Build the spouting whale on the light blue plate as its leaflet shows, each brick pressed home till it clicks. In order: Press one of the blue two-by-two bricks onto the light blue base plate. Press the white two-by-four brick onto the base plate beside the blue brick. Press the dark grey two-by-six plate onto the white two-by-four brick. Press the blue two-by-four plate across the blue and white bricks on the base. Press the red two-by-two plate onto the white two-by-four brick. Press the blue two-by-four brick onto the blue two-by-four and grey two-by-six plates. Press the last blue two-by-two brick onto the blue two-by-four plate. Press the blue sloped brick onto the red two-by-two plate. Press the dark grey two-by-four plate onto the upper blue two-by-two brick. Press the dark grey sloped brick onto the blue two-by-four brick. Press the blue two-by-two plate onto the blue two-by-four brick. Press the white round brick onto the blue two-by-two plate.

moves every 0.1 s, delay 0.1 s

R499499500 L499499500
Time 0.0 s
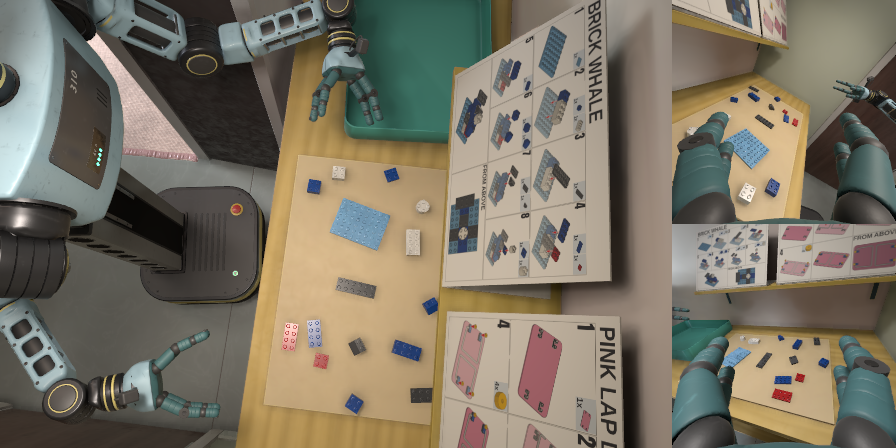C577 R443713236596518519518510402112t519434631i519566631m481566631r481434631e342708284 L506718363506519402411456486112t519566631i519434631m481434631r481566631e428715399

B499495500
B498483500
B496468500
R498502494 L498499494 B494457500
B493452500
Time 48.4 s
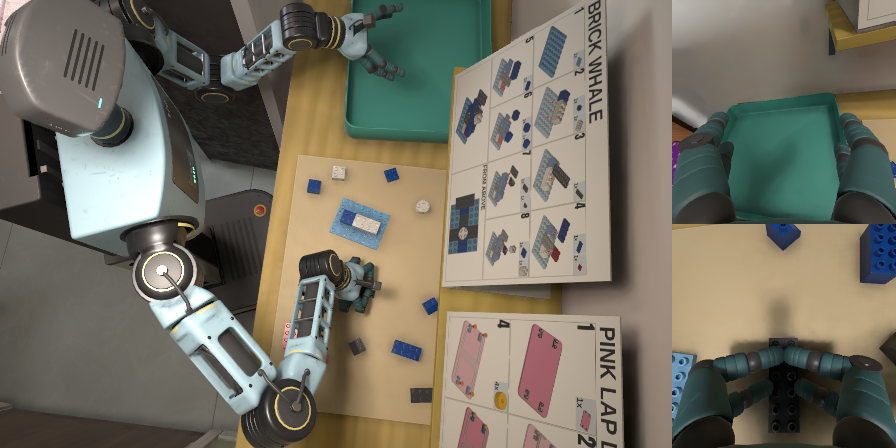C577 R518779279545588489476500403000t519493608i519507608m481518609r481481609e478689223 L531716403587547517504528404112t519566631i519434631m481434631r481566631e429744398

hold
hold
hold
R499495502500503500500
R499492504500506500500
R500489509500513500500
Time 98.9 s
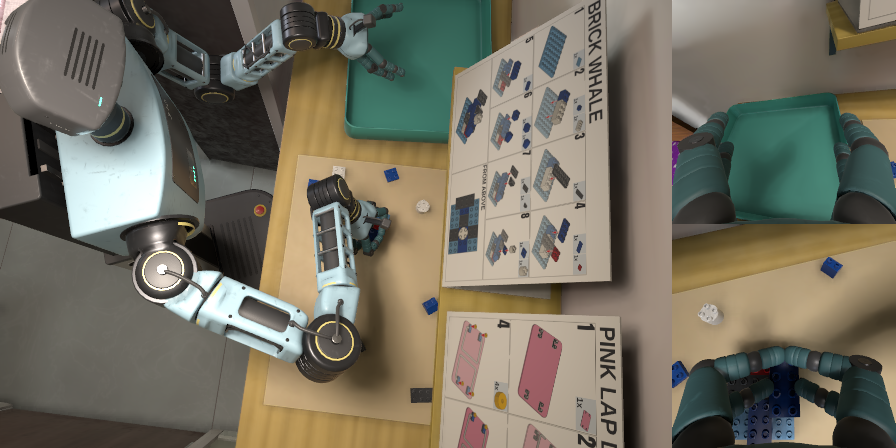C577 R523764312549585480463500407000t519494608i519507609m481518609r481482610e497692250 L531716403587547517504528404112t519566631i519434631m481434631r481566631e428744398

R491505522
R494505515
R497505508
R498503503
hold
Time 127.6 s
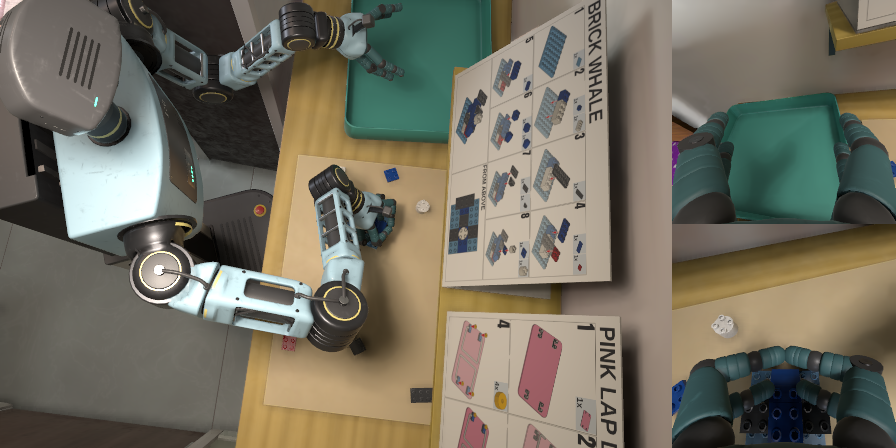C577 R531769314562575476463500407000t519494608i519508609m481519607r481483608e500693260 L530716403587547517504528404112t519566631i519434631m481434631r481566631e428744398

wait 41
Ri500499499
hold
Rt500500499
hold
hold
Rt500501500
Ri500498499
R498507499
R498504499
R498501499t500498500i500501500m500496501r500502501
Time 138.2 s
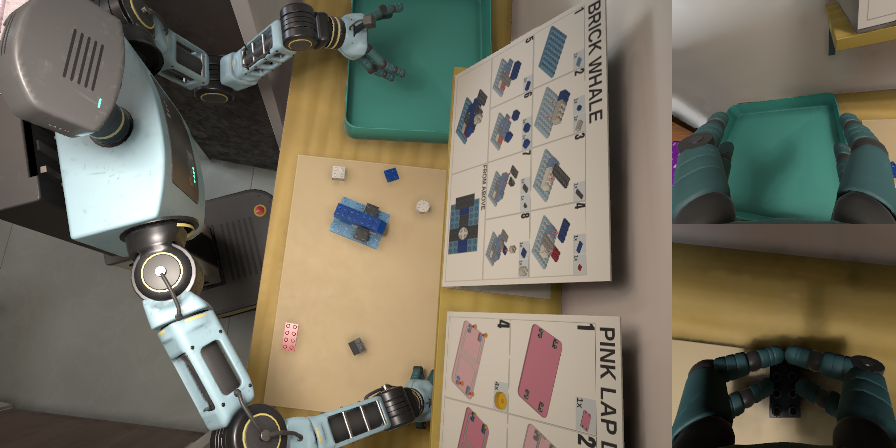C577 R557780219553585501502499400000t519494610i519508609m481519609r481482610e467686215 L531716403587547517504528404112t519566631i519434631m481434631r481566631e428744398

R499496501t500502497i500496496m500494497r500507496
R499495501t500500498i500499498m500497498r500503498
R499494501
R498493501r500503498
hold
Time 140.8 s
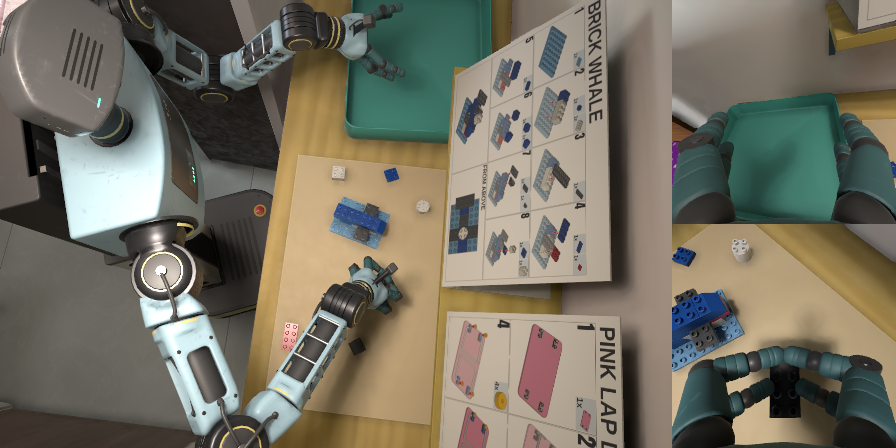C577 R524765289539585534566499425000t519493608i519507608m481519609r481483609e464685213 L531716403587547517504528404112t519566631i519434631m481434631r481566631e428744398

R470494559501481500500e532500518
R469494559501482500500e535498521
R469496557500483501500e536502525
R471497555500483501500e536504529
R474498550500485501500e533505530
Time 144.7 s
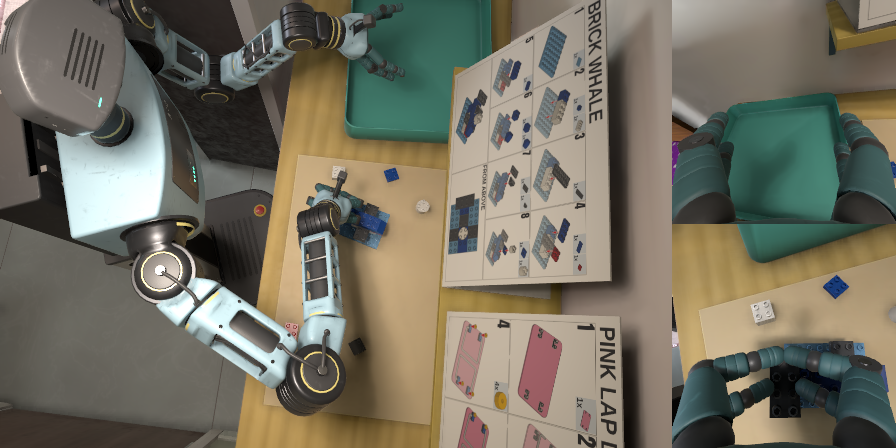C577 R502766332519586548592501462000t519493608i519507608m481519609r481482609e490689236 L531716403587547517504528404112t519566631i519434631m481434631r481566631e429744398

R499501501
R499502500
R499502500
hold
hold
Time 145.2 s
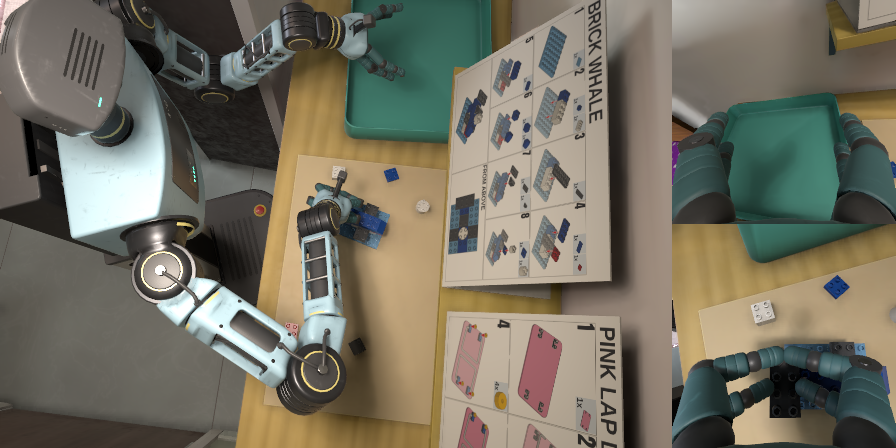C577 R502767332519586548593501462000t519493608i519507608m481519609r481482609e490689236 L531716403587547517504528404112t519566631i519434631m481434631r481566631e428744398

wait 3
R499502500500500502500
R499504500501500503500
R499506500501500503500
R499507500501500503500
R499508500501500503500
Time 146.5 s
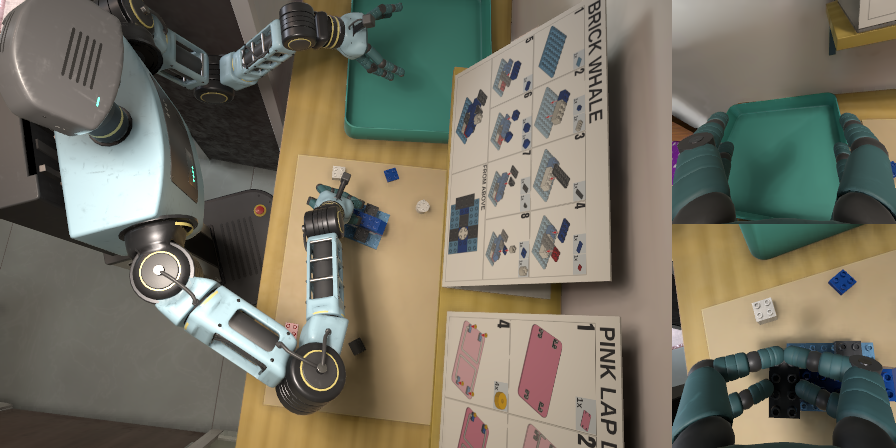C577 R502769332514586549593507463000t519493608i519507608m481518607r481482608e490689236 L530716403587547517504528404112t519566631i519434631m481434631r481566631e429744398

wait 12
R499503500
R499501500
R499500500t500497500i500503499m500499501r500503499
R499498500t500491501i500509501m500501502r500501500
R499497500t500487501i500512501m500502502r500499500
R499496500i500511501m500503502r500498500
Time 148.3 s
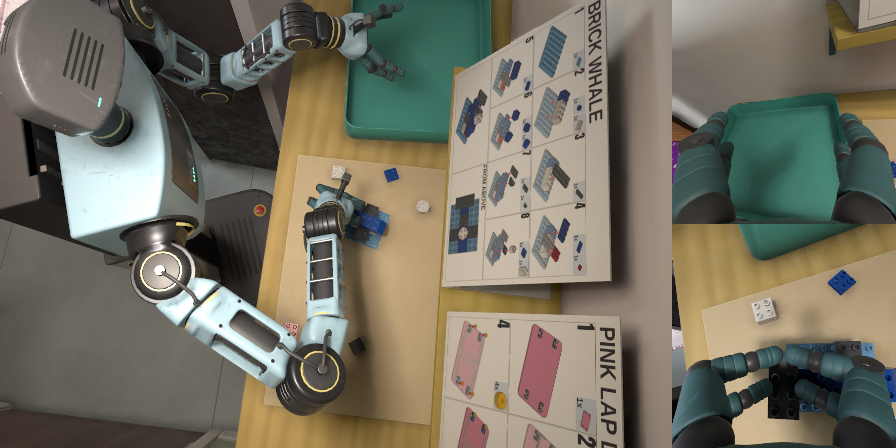C577 R502768332514586550592507462007t519488609i519512609m481518608r481481609e490689235 L531716403587547517504528404112t519566631i519434631m481434631r481566631e429744398

R499494500
R500490498500501500500
R503485490500503500500
R508482480499505500500e488488484
R512484466499508500500e478487473
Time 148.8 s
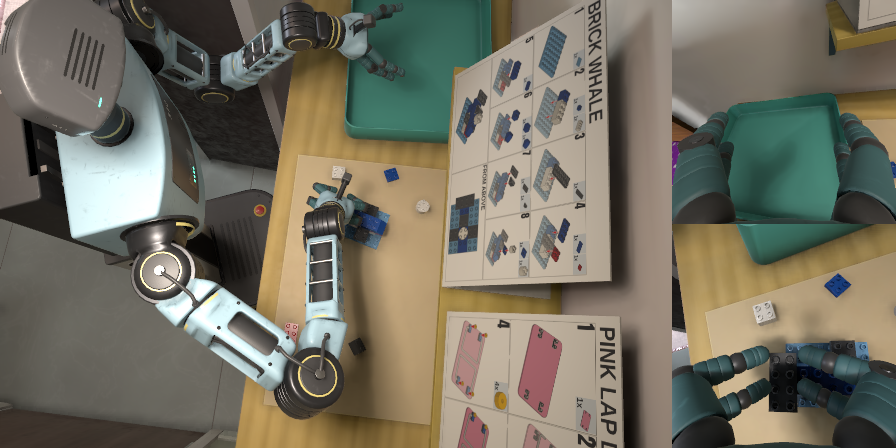C577 R503764330515585550592507460024t519480609i519520609m481521609r481479609e487686232 L531716403587547517504528404112t519566631i519434631m481434631r481566631e429744398

R516488455499511499500e469491468
R518494445498514499500e461495464
R519498441498515499500e456497464
R517502438498516499500
R516505437498516499500
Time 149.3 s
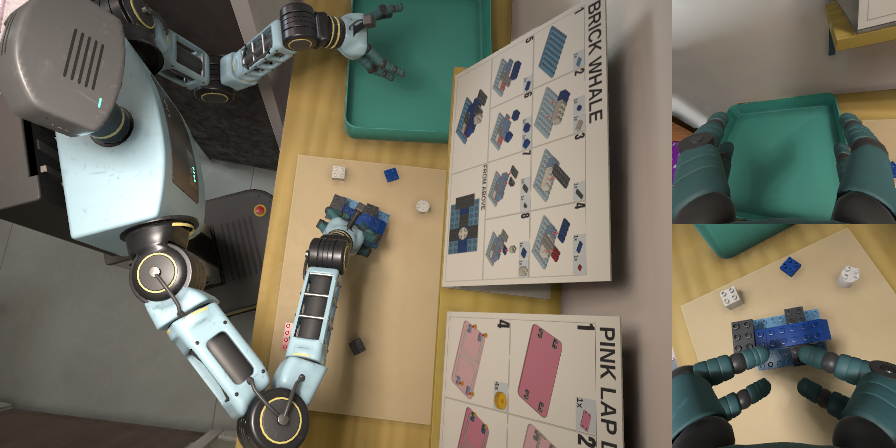C577 R511760308524586545583506444024t519480609i519520609m481521609r481479609e470684216 L531716403587547517504528404112t519566631i519434631m481434631r481566631e428744398

R513508436497516500500
R511509436497516500500
R508511436497516500500
R506512437497516499500
R505514438497515499500e465501493
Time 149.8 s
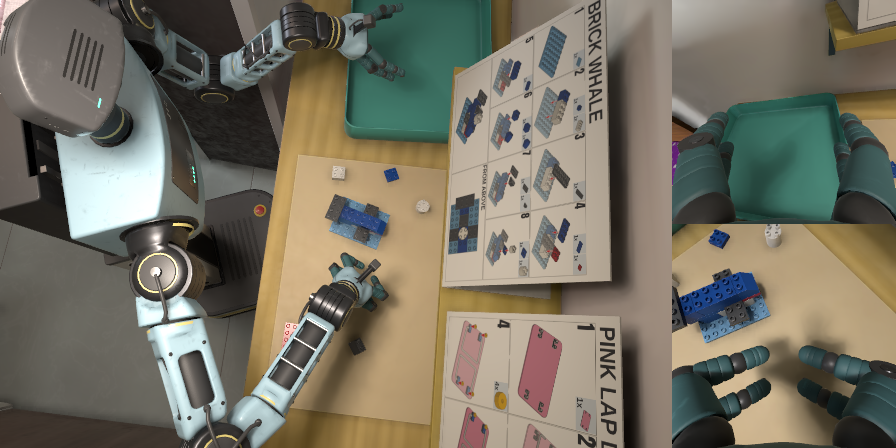C577 R517764279534587535567504426024t519480609i519520609m481521609r481479609e450684208 L531716403587547517504528404112t519566631i519434631m481434631r481566631e428744398

R503515441497514500500e470502495
R501515447498513500500
R499514455498511500500
R498513464498509500500
R498512473498507500500
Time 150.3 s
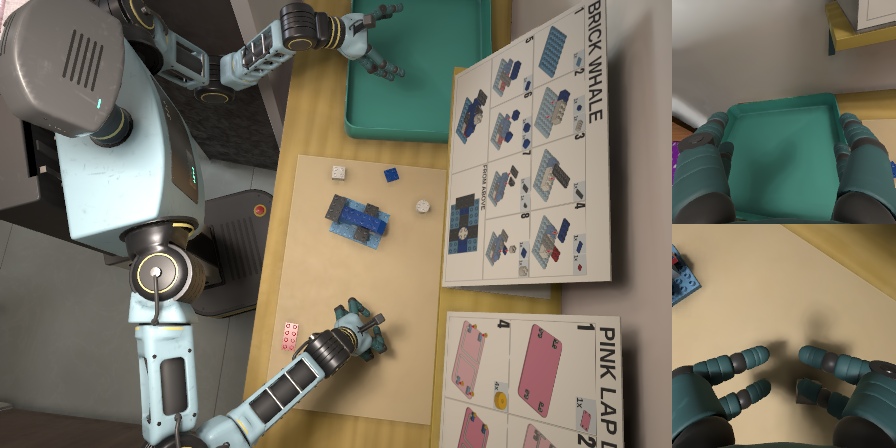C577 R518770257540588526552501415024t519480609i519520609m481521609r481479609e440684207 L531716403587547517504528404112t519566631i519434631m481434631r481566631e429744398

R498510481
R498508488499503500500
R498505494
R499503498
hold
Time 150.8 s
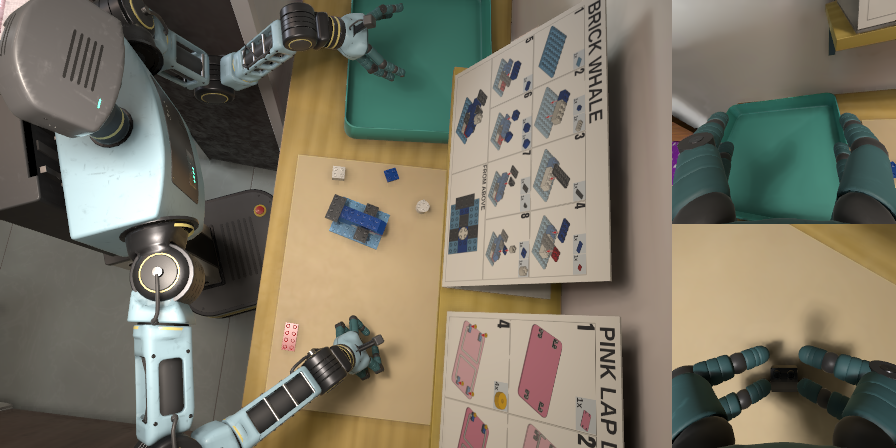C577 R518775248542588522546500411024t519480609i519520609m481521609r481479609e438684207 L531716403587547517504528404112t519566631i519434631m481434631r481566631e429744398

R499500500
hold
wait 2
R499502501
R499505502
R499506502500501499500
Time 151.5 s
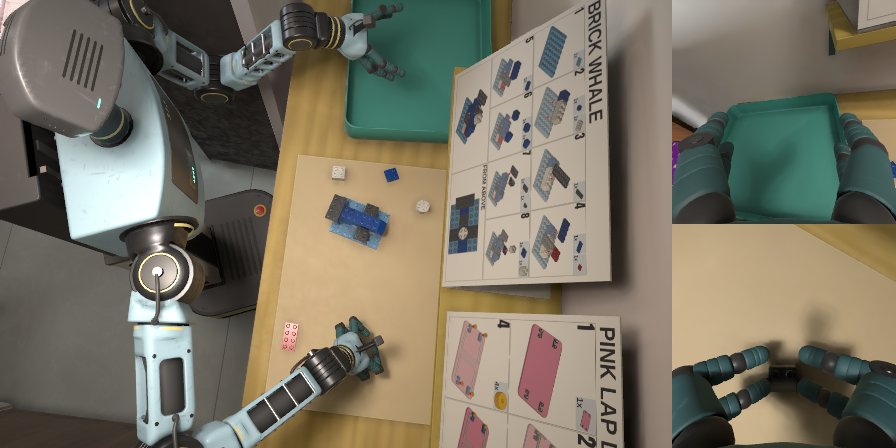C577 R518776248542588521546500411024t519480609i519520609m481521609r481479609e439684207 L531716403587547517504528404112t519566631i519434631m481434631r481566631e429744398

R499505502
R499503501
R499502501t500505500i500495500m500495500r500505500
hold
R499501501t500505500i500495500m500495500r500505500
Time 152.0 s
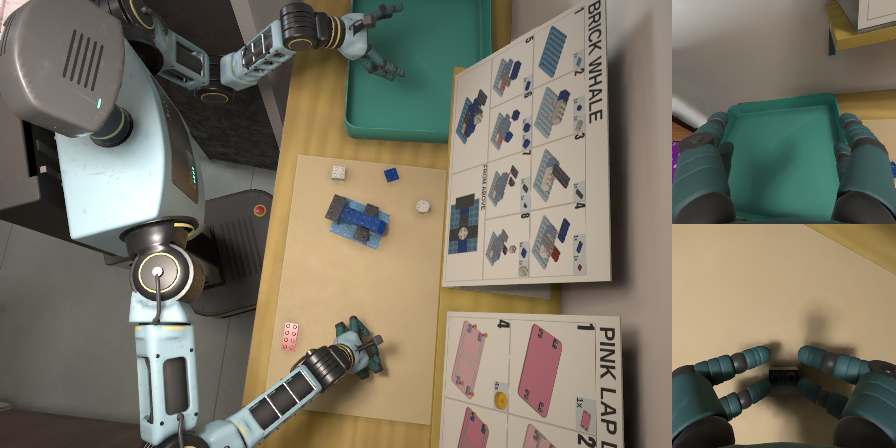C577 R518778248543588521545500411018t519483609i519518609m481519610r481481609e440684207 L531716403587547517504528404112t519566631i519434631m481434631r481566631e429744398

Rt500505500i500495500m500500499r500505500
Rt500505500i500495500m500500499r500506500
R499500500t500505500i500495500r500506499
Rt500505500i500495500r500506499
R499499499t500505500i500495500r500506499
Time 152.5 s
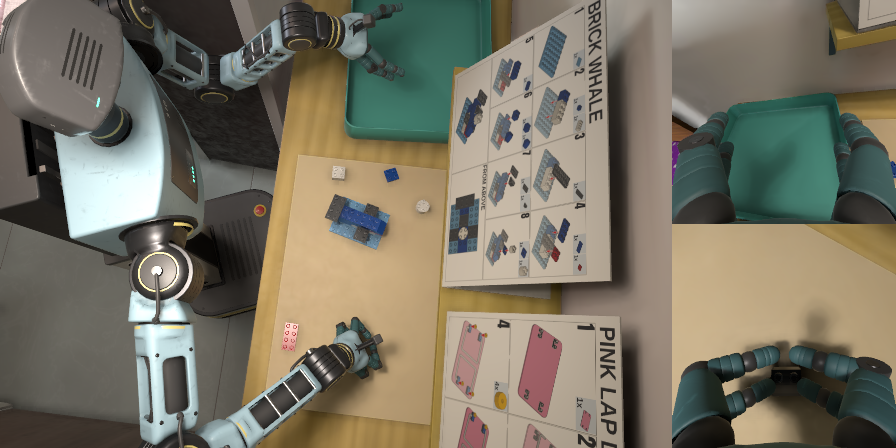C577 R518778248542588521545500411004t519491609i519511609m481520610r481484610e441684207 L531716403587547517504528404112t519566631i519434631m481434631r481566631e429744398

Rt500505500i500495500m500499500r500501499
R499498500i500495500m500499499
Rt500501498i500498498m500495497r500505497
R499497501t500502497i500496496m500493496r500507496
R499495501t500500498i500499498m500496498r500504498
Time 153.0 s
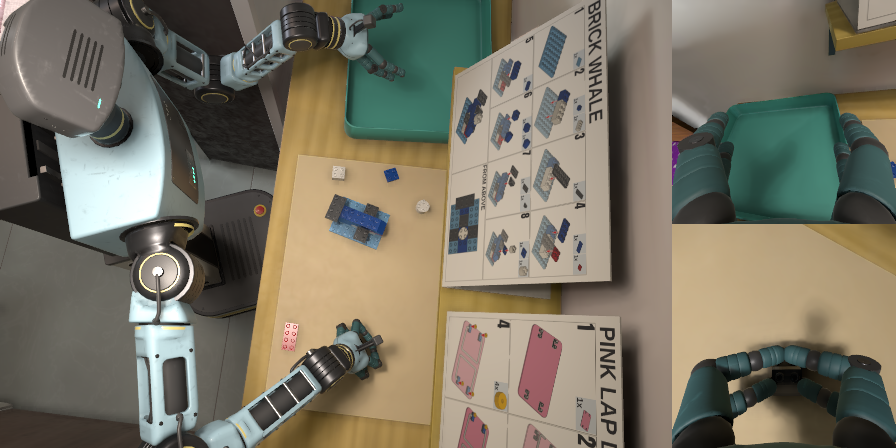C577 R518778248542588521545500411000t519494609i519507609m481521610r481485610e440684207 L531716403587547517504528404112t519566631i519434631m481434631r481566631e429744398

R499494501
R499493501
hold
hold
hold
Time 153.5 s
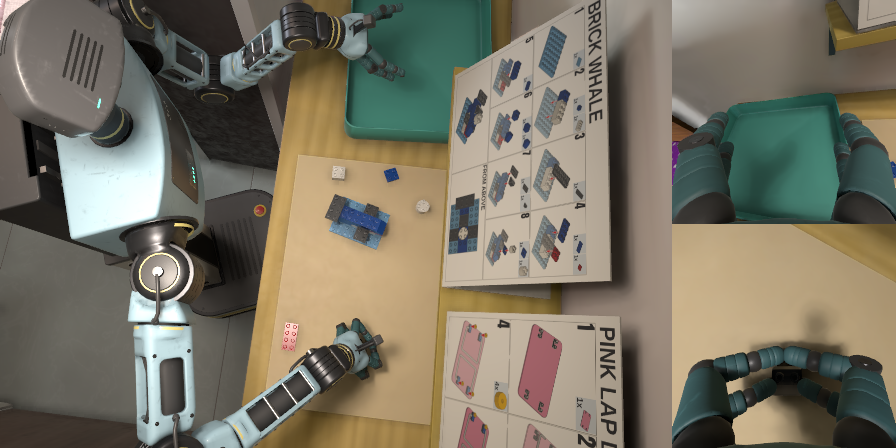C577 R518776248542588521545500411000t519493608i519507608m481521610r481485610e439684207 L531716403587547517504528404112t519566631i519434631m481434631r481566631e429744398

R500496503
R501493506500502500500
R503489515500505500500
R504486524500508501500
R507484537500512500500
R508483547500515500500
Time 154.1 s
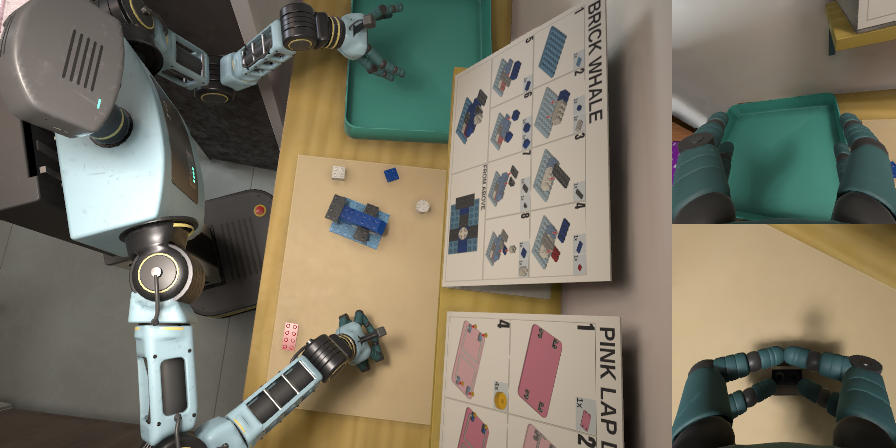C577 R520771256543588517537500407000t519493608i519507608m481521610r481485610e442684207 L531716403587547517504528404112t519566631i519434631m481434631r481566631e429744398

R508483555500518500500
R507483560500520500500
R504484563500521500500
R502485564500522500500
R498486565500522500500
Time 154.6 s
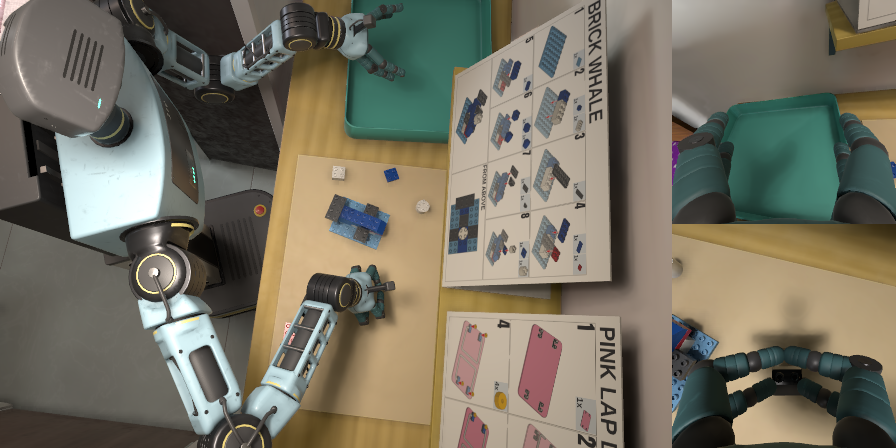C577 R523765278546589505511500401000t519493608i519507608m481521610r481485610e462684212 L531716403587547517504528404112t519566631i519434631m481434631r481566631e429744398

R495488564500522500500e569498557
R492490563500521500500e561500563
R490492560500520500500e551502566
R489494553501517500500e538504562
R489496546501515500500e527507553
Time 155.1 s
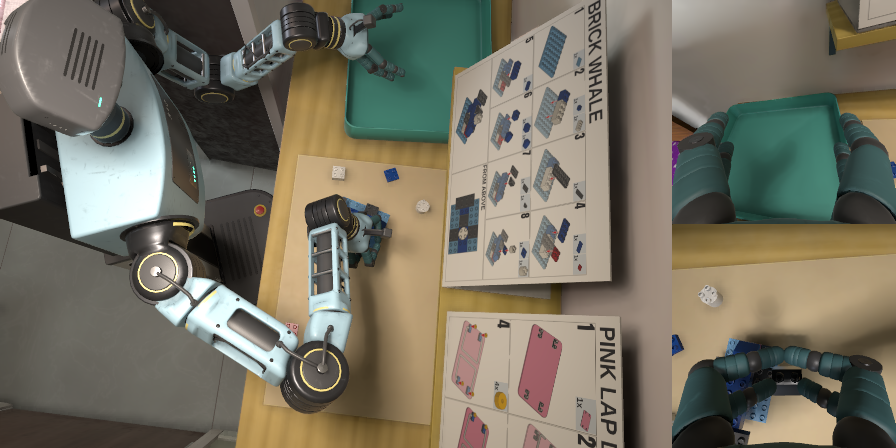C577 R520760308545589489476499403000t519493608i519507608m481521610r481485610e495684243 L531716403587547517504528404112t519566631i519434631m481434631r481566631e428744398

R490499536501512500500e518507543
R491501528500509500500
R493503519500506500500
R495504513500504500500
R497504507
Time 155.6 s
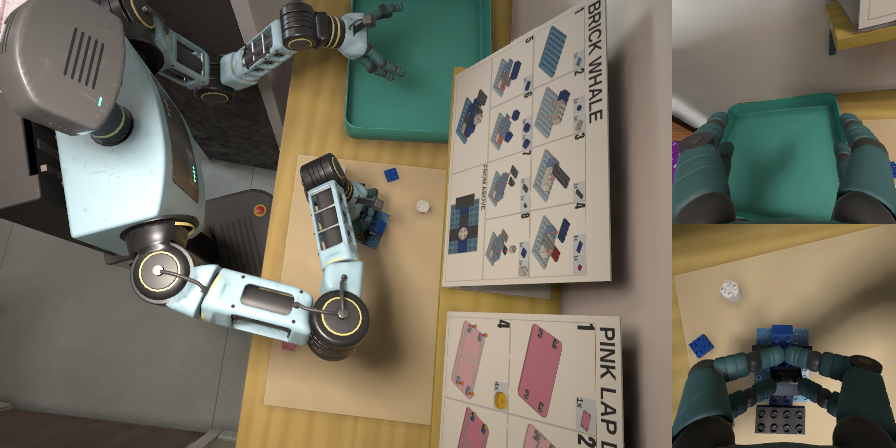C577 R517761319543589483464499407000t519493608i519507608m481521610r481485610e500687256 L531716403587547517504528404112t519566631i519434631m481434631r481566631e428744398

R498503503
hold
hold
hold
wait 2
R499502500
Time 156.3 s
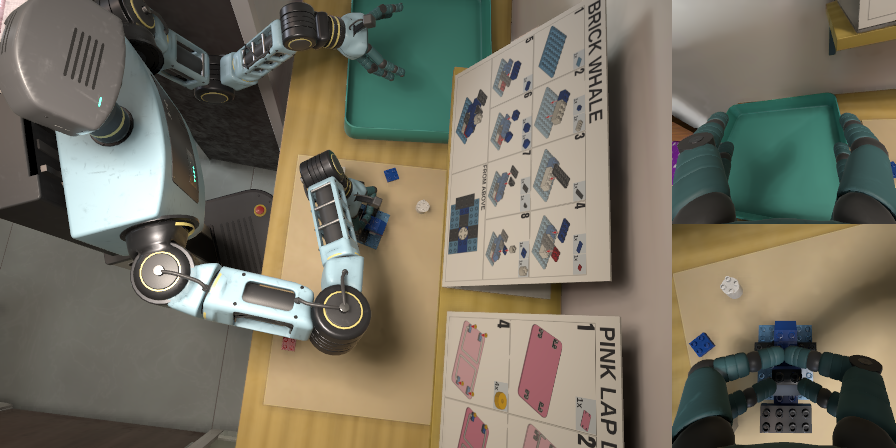C577 R517762320543589482463500407000t519493608i519507608m481521610r481485610e501688258 L531716403587547517504528404112t519566631i519434631m481434631r481566631e428744398

R499504500
R499505500
R499505500500501500500
hold
R499502500
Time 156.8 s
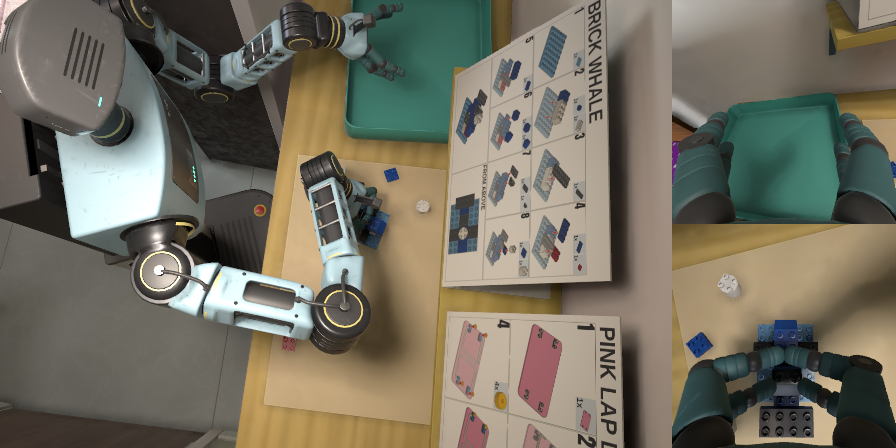C577 R517764320542589482462500408000t519493608i519507608m481521610r481485610e501689259 L531716403587547517504528404112t519566631i519434631m481434631r481566631e428744398

hold
hold
hold
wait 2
R499503500
R499505500
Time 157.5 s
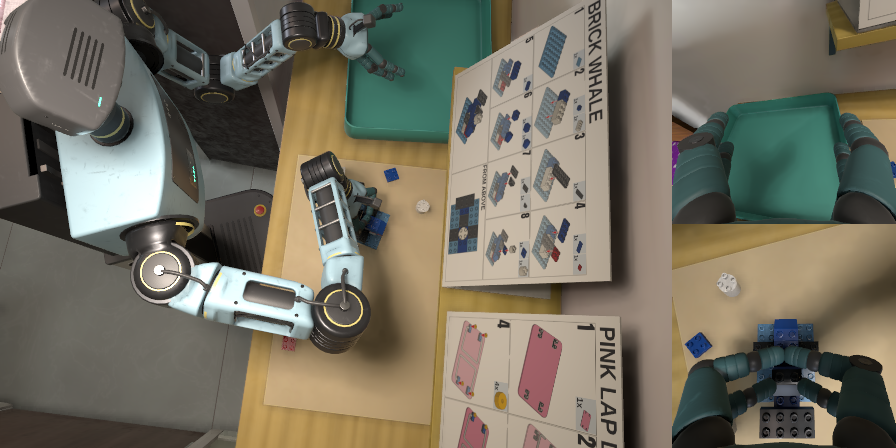C577 R517764321542589482462500408000t519493608i519507608m481521610r481485610e501689259 L531716403587547517504528404112t519566631i519434631m481434631r481566631e428744398

R499508500
R499510500r500504498
R500511499
R499511499m500496499
R499512499500500499500
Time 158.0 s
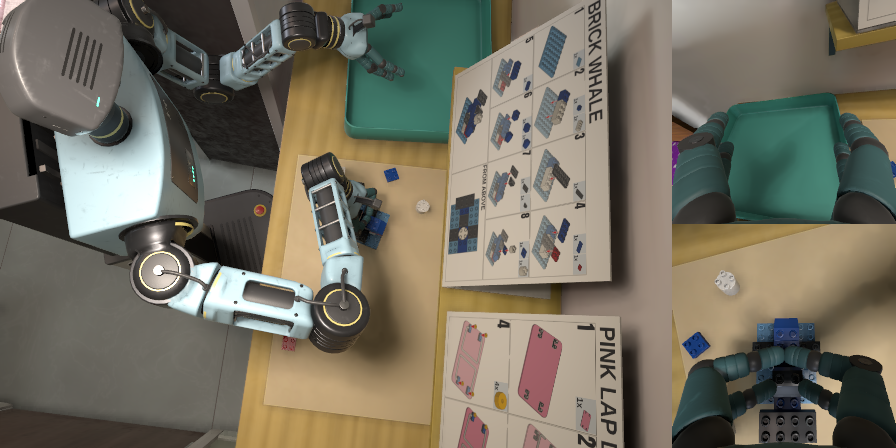C577 R517766321542589482462500408000t519493608i519507608m481521607r481485608e501690259 L530716403587547517504528404112t519566631i519434631m481434631r481566631e428744398

hold
hold
hold
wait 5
R498507500
R498504500
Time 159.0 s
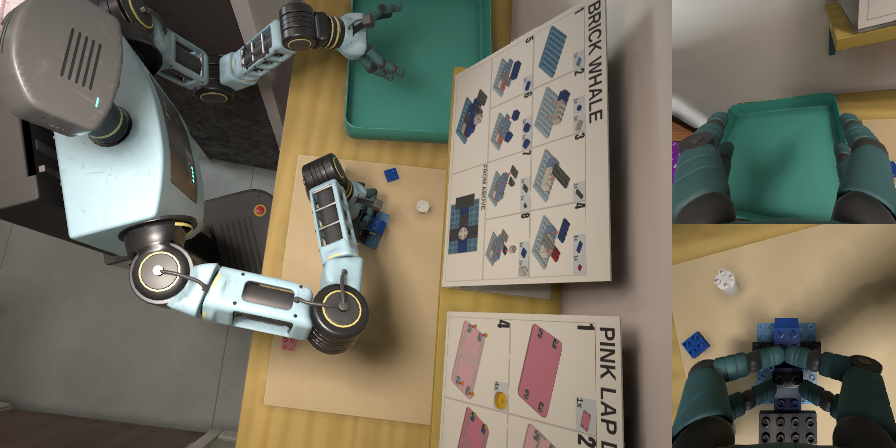C577 R517766321541589483462500408000t519493608i519507608m481522606r481485607e501690259 L530716403587547517504528404112t519566631i519434631m481434631r481566631e428744398

R498501500t500497500i500503499m500496501r500502501
R498499499t500491501i500509501m500498502r500498502
R499498499t500487501i500512501m500499502r500495502
R499497500i500511501r500495501
R499494501r500495501
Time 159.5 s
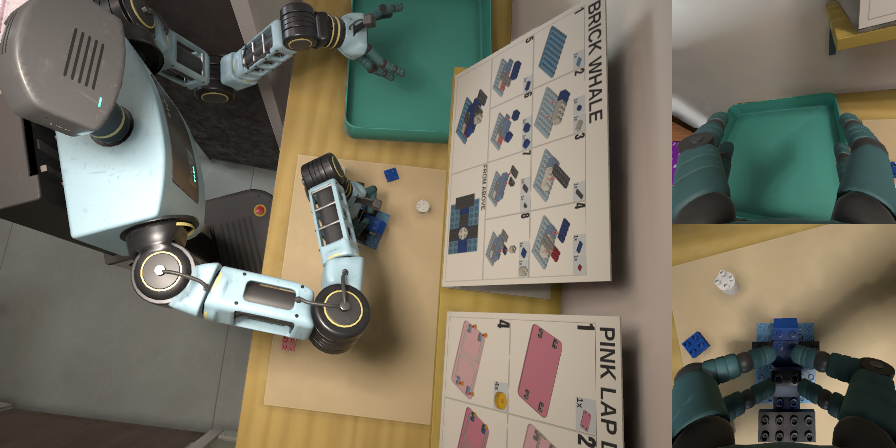C577 R517765320542589482462500408019t519482609i519517609m481520609r481482609e501690259 L531716403587547517504528404112t519566631i519434631m481434631r481566631e428744398

R500490502500499499500i500503500
R503485505500496499500r500499500
R507483510499493498500
R513486518499489497500
R519492526499484496500
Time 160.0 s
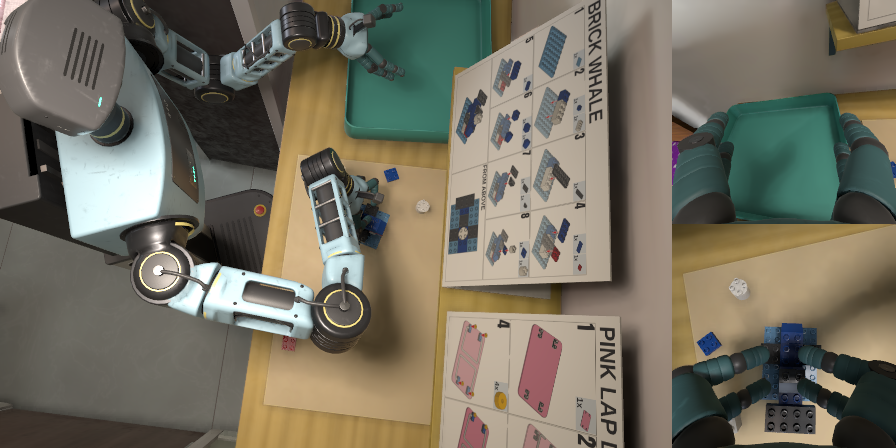C577 R520760324545588485469500405024t519480609i519520609m481521609r481479609e501687260 L531716403587547517504528404112t519566631i519434631m481434631r481566631e428744398

R523500531499481495500
R524507533499480494500
R523513533500479494500
R523517533500479494500
R522521533501479494500
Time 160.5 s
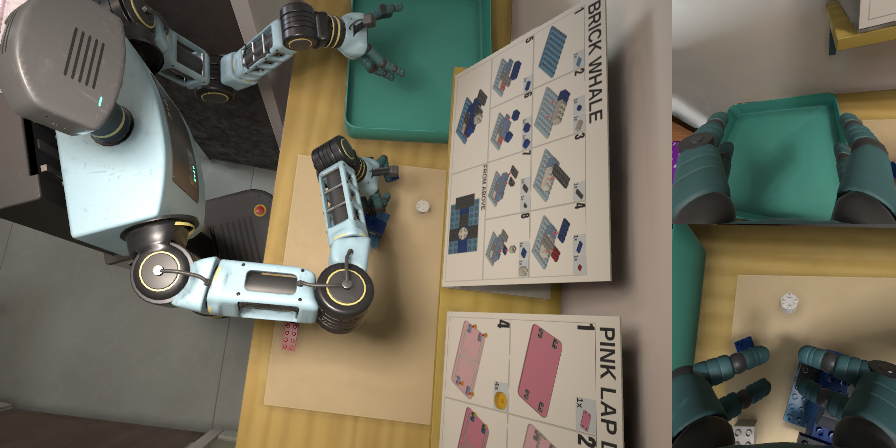C577 R529762337554584497495499400024t519480609i519520609m481520609r481479609e502687267 L531716403587547517504528404112t519566631i519434631m481434631r481566631e428744398

R522523532501479494500
R519524528501481495500
R517523524502484496500
R513520519502488497500
R508518514502490497500e499508512
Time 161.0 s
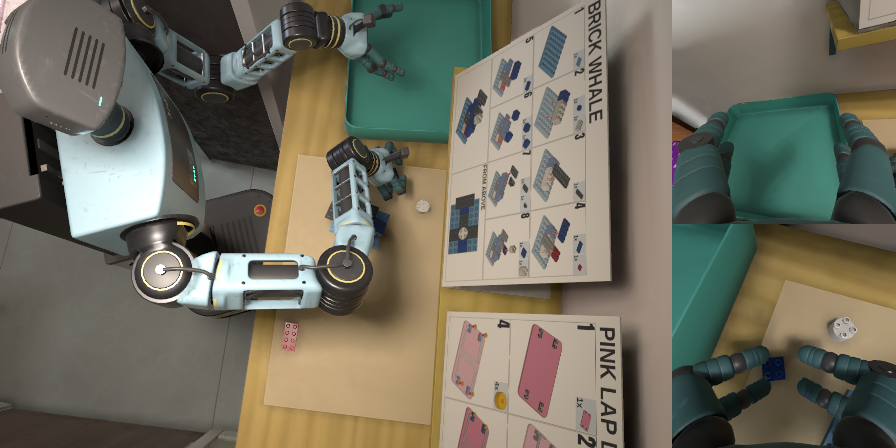C577 R539772350558580513523499403024t519480609i519520609m481520609r481479609e502692275 L531716403587547517504528404112t519566631i519434631m481434631r481566631e428744398

R505514509e499505509
R502511505501496499500e499505506
R501507502
hold
hold
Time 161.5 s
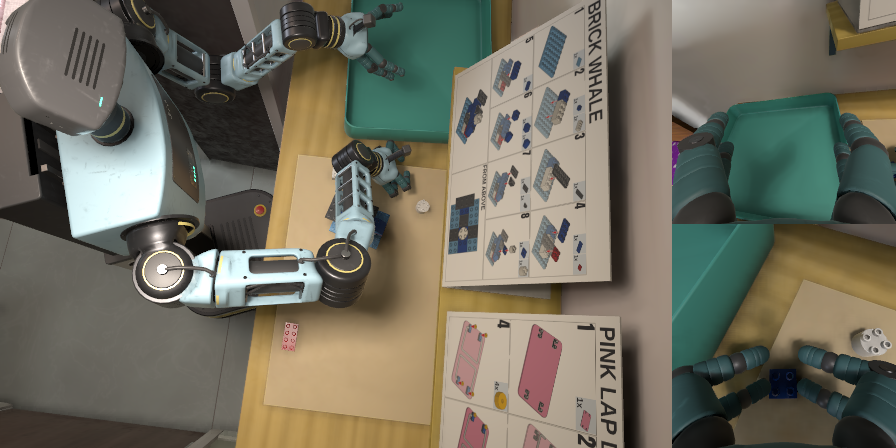C577 R541777354558579518530500405024t519480609i519520609m481520609r481479609e502695278 L531716403587547517504528404112t519566631i519434631m481434631r481566631e429744398

R499500500
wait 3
R499503500500500499500
R498505501
R498506501
R499505501
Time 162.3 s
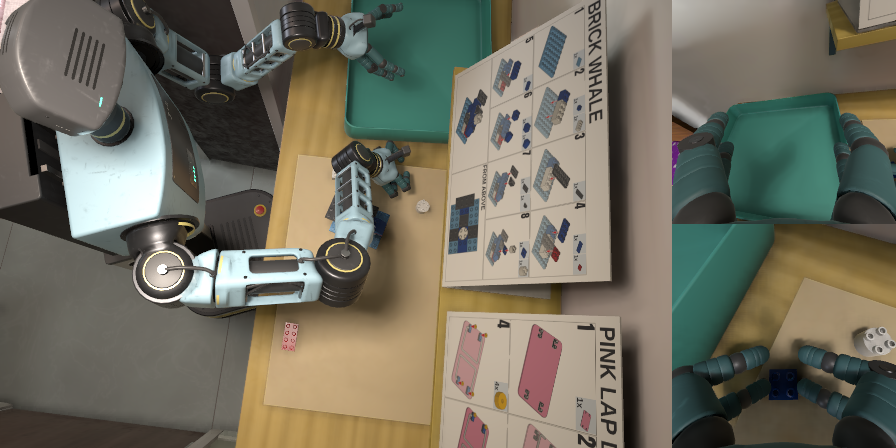C577 R541779354559579518530500405024t519480609i519520609m481520609r481479609e502696278 L531716403587547517504528404112t519566631i519434631m481434631r481566631e429744398

R499504500
R499503499t500505500i500495500m500495500r500505500
R499502499
Rt500505500i500495500m500495500r500505500
Rt500505500i500495500m500501500r500500499
